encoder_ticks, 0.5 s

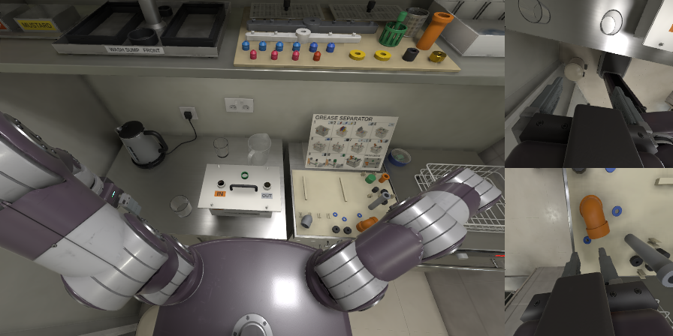R joints 59 62 23 68 1 28 -158, 299 -579 72, 0 1 -100, 99 15 0, 37. L joints 53 -5 20 125 1 40 -54, 218 398 358, 1 0 -100, 0 -100 0, 94. Torso joints 940. Base. Camera 12 1 904, 56 2 -83, 3 -100 0
2715,2748,2312,2816,2054,2366,252,37,2657,1993,2276,3467,2055,2504,1434,94,940,0,0,2048

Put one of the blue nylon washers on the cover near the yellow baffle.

2717,2889,2301,2715,2048,2333,256,37,2657,1993,2276,3467,2055,2504,1433,94,940,0,0,2048
